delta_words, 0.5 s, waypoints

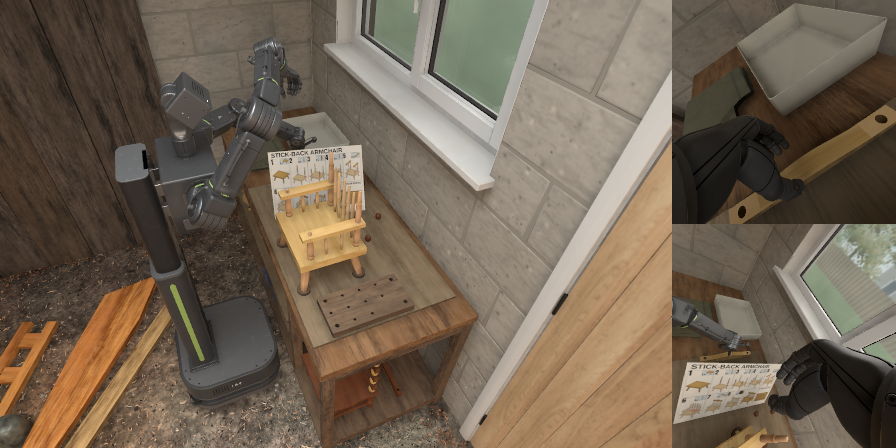R -161 623 1344, 0 100 0, 51 0 86, 21, tips 12 23 104, 18 56 105, 3 56 105, -11 57 102, -23 58 92. L -138 1149 1681, 28 95 -18, 37 -27 -89, 42, tips 13 -12 104, 18 -67 105, 3 -67 105, -10 -67 102, -23 -69 92. Base. Camera 1243, 1 68 73, 100 -2 0

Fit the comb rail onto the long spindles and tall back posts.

R open 1t500500500i500499500m500500500r500499500l500499500 L right 4 down 38 near 8 tipaway 0 open 1t500500500i500500500m500500500r500500500l500500500 B500500500
